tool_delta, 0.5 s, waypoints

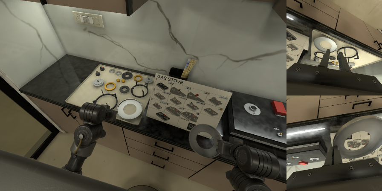R 354 581 215, 14 83 55, -97 0 25, 3. L -173 602 375, 9 87 48, -99 3 13, 27. Base. Camera 771, 0 76 65, 100 0 0

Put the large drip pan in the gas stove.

R499500501500500500497 L436520624480544446488 B500500500
